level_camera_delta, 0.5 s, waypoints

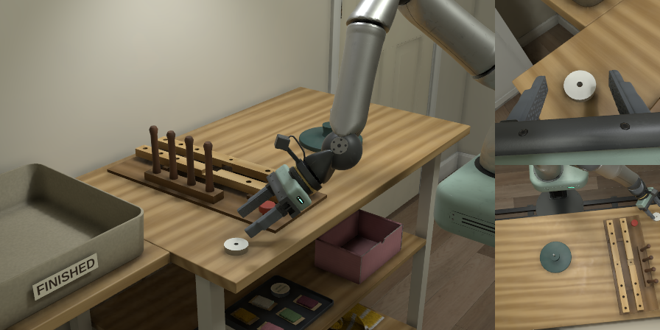R -8 625 1130, -80 58 -15, -19 0 98, 70. Base. Camera 687, -1 41 91, 100 2 0

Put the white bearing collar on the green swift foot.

R487529498 B500500500
